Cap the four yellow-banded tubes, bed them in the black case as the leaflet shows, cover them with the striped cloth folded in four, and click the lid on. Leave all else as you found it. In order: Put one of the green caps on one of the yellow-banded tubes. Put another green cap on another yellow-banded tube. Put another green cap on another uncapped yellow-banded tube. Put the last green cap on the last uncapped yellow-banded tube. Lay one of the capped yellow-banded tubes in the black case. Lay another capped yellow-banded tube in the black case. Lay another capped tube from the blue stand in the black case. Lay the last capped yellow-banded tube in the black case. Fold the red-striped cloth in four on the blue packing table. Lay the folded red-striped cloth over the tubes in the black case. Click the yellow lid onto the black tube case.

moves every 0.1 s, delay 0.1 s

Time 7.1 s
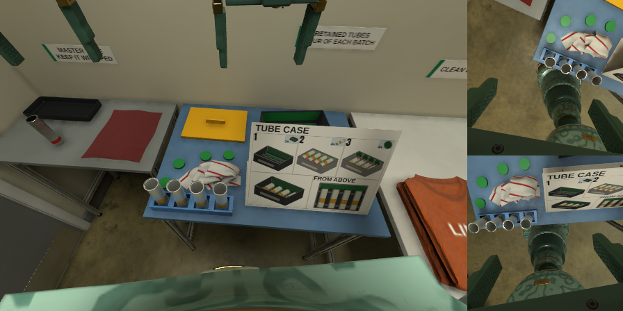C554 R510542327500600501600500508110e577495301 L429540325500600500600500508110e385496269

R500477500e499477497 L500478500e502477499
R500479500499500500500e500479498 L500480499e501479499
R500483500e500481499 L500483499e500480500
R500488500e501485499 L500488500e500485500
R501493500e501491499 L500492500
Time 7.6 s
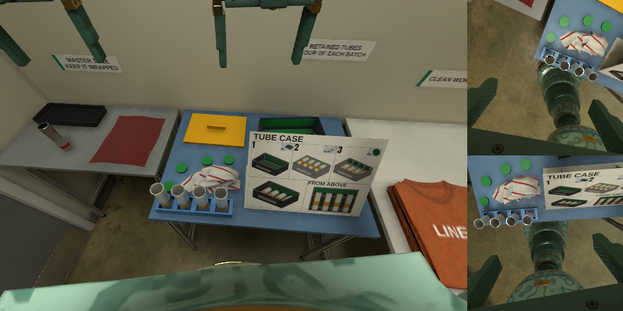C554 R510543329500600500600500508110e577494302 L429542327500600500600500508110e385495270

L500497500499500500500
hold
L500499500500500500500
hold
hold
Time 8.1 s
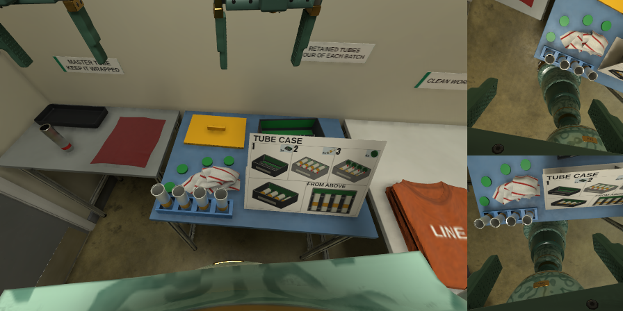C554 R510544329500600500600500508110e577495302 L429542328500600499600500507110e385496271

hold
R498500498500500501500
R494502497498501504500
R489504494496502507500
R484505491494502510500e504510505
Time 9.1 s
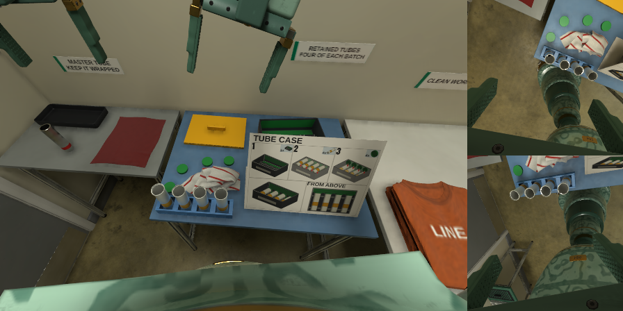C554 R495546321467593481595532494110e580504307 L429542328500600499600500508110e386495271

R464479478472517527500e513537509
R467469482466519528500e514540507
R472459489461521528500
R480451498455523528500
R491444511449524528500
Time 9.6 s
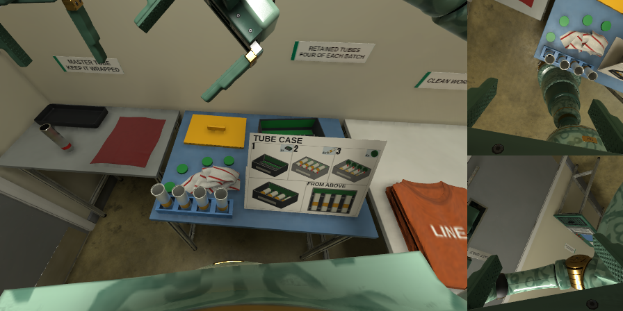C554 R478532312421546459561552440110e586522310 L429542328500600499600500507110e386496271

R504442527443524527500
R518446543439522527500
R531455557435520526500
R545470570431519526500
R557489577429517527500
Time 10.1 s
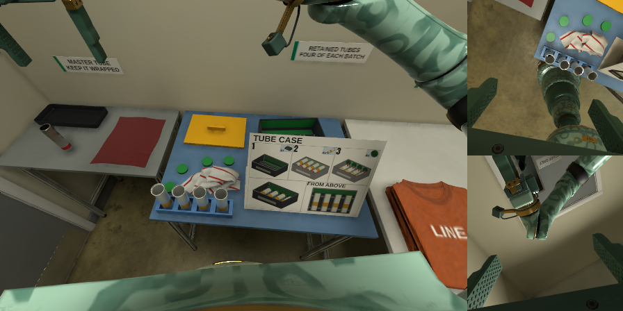C554 R485505332405471491516476404110e595546307 L429542328500600499600500507110e385495271

R566510578429515528500
R571531576430514528500
R573550567432513528500
R573565553435514528500
R571575538439515527500
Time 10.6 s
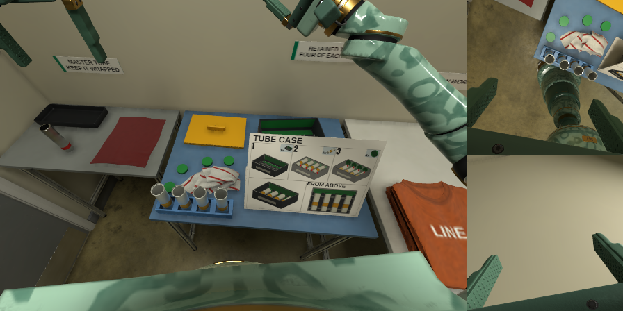C554 R521519369432465564533407484110e606566292 L429542328500600499600500507110e385495271

R567581523443516525500
R561582508447516522500
R555580495451517519500e514510469
R550575484455517517500e511510470
R544569475459517514500e511507473
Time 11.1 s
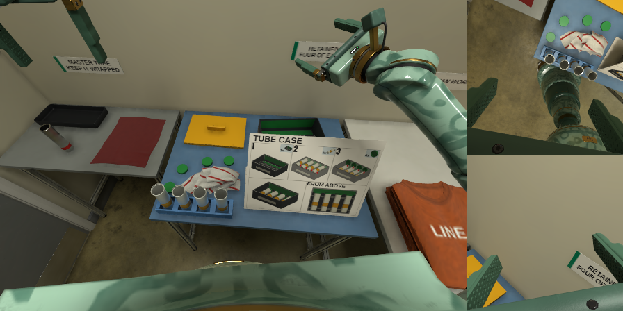C554 R553560375460520589572447544110e615576275 L429542328500600499600500507110e385496271

R539561469463516511500e512502476
R535552465467515508500e511500478
R531544464470514506500e509498480
R526536465474512504500e508497483
R522529468479511503500e507497486
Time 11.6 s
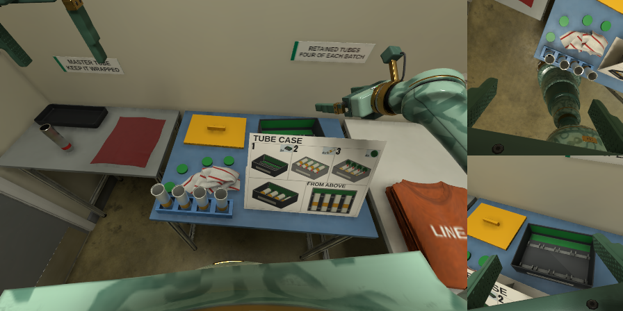C554 R571588358475564573591488541110e621577261 L429542328500600499600500507110e385496271

R518523472482509501500e506497489
R514517476485507500500e505496492
R511511481489505500500e504496494
R508508487492504500500e503498496
R505504493e501499498
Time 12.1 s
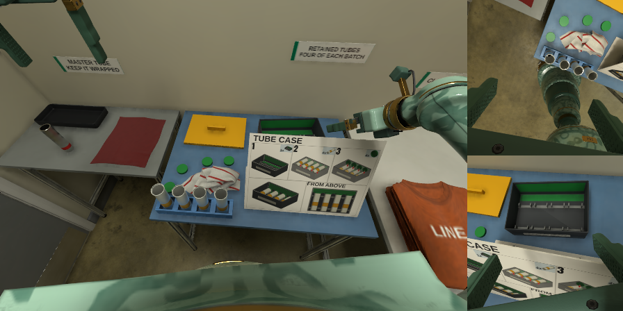C554 R579597345483580557596500530110e624575255 L429542328500600499600500507110e385495271

R502502497
hold
hold
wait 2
L501512501500502500460
L501526502500505500460
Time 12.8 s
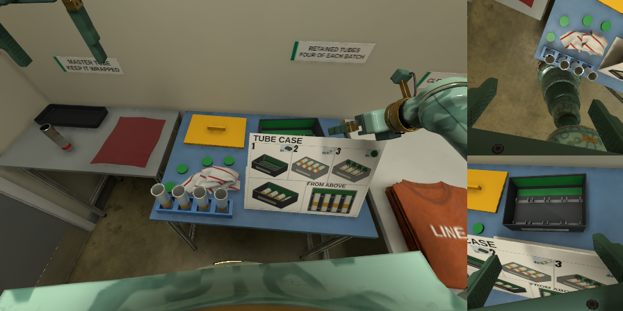C554 R580598344483582555596500529110e624575255 L429542328500600499600500507110e385496271

L501541503499509500479
L502550505499511500500
L502556505499512500500
L502556505500512500500
L502556505500511500500
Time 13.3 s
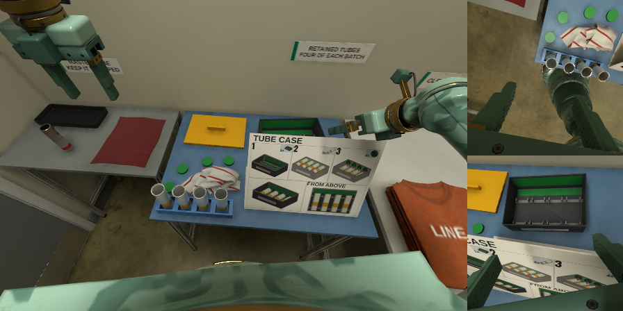C554 R580598344483582555596500529110e624575255 L430564330499600498600500492069e383507277

L502557505500511500500
L503557505500512500500
L503557505500512500500
L502556505500512500500
L502557505500512500500
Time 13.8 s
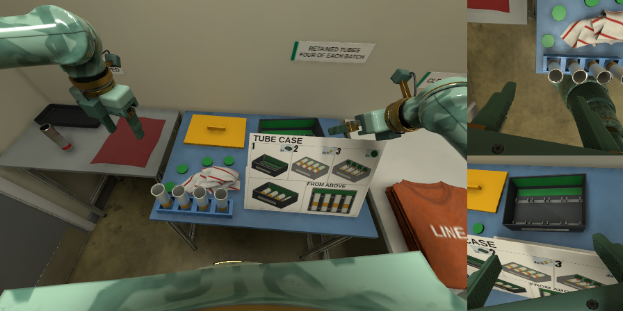C554 R580598344483582555596500529110e624575255 L431594332498600496596501471069e383524283

L502557506500512500500
L502557506500511500500
L502557506500512501500
L502556505500512501500
L503556505500512500500
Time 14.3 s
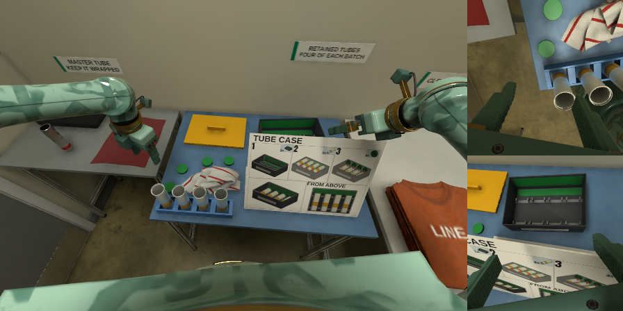C554 R580598344483582555596500529110e624575255 L432624335497600495587500450069e388542289

L503556505501511500500e518533506
L502556506501511500500e521532506
L502554505500511500500
L501544504500509500500
L501531503501507500500
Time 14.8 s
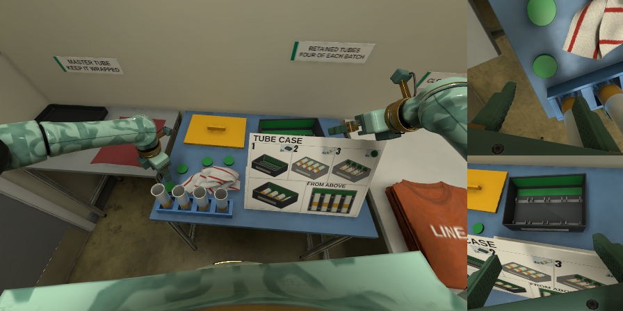C554 R580598344483582555596500529110e624575255 L433651337496600495576500435069e398560292

L500515502
L500504501
hold
hold
hold
L499510499
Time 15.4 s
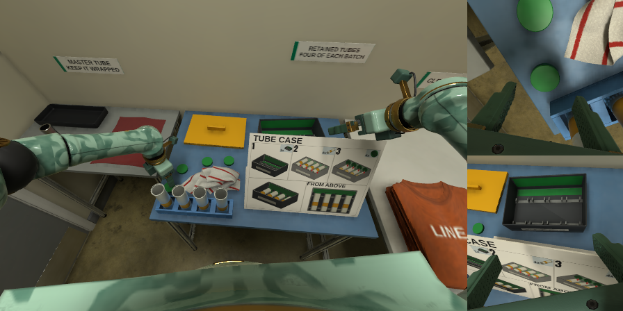C554 R580598344483582555596500529110e624575255 L433662338495600495570500429069e402566292

L499521498
L499529497
L499531498
L499527499
L499520499
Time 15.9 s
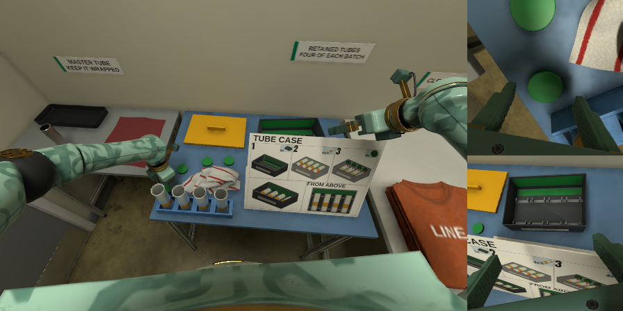C554 R580598344483582555596500529110e624575255 L433673338495600495570500429069e408573291

L500511500
hold
hold
hold
L499499499500500500460
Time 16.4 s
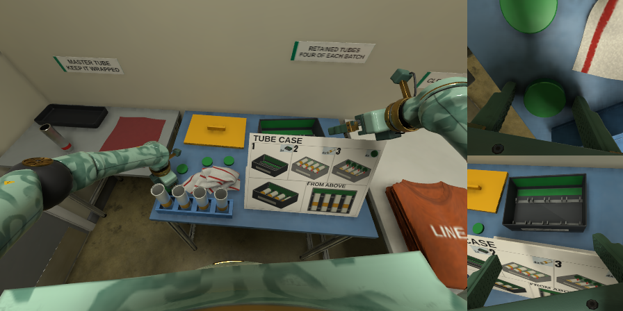C554 R580598344483582555596500529110e624575255 L433679338495600496570500429069e411577290

L500499499500500500460
L500500500500500500460
L500500500500500500490
L500500500500500500490
L500499500500500500490
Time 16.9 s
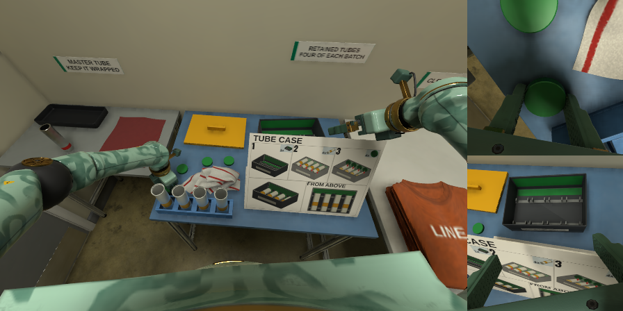C554 R580598344483582555596500529110e624575255 L432679338495600496570500428047e411577290

hold
hold
L500493500
L500481500
L502467503500501500500e483476506
L506454506501502499500
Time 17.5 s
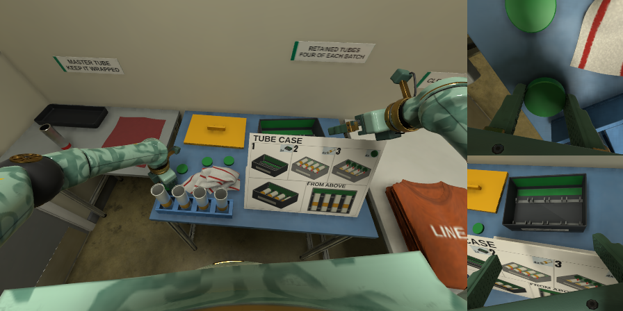C554 R580598344483582555596500529110e624575255 L433673338495600496570501429047e409574291

L510446509501503498500
L512443510501504498500
L514444511501504498500
L515444510501504497500
L521447507501505497500e496470506
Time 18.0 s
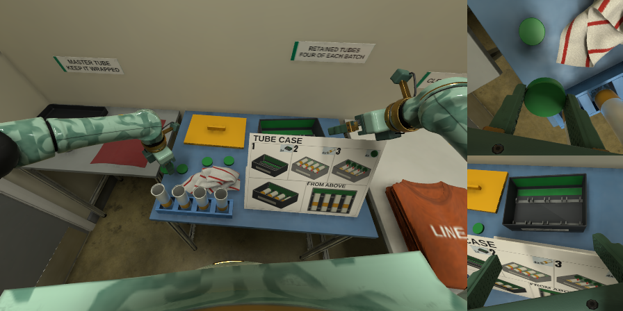C554 R580598344483582555596500529110e624575255 L439646343498600499566500425047e400558294

L530453501502507496500e500473507
L535466494502507496500
L535482489502506496500
L536493483502506496500
L541498477503507495500
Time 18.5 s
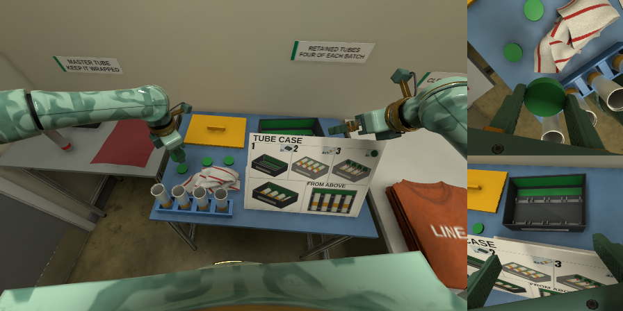C554 R580598344483582555596500529110e624575255 L454628341505600503557499418047e399547296

L544500470503507496500
L545500464503507496500
L543500461502506496500
L541500459502505496500
L535500463502504497500
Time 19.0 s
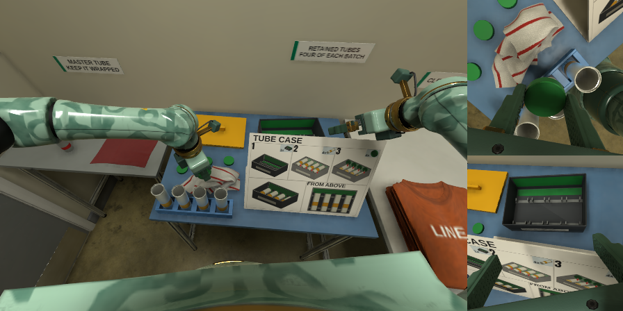C554 R580598344483582555596500529110e624575255 L477628324512599507547500412047e404549299

L527499472501504498500
L517499483
L507500492500501499500
hold
hold
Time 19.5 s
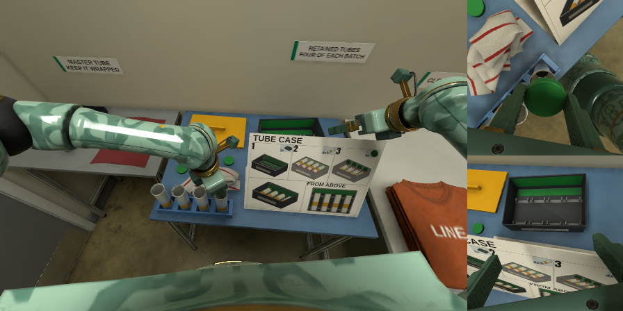C554 R580598344483582555596500529110e624575255 L487628313516598508543500410047e410551301

hold
L499509500
L498518501
L497522500
L497520500
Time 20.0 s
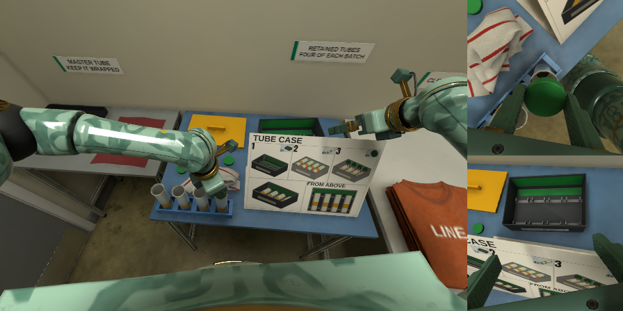C554 R580598344483582555596500529110e624575255 L486632313516598507543500410047e410553300

L499516500
L500511500
L503506501
L505502502499500502500
L505501502497500506500
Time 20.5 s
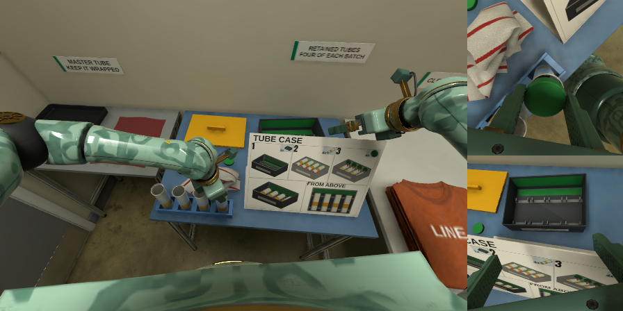C554 R580598344483582555596500529110e624575255 L487640314515599507543500410047e411558299

L503501501496500509500
L502501500495500511500
L501502499494500512500
L500503499495500510500
L500504499497500507500
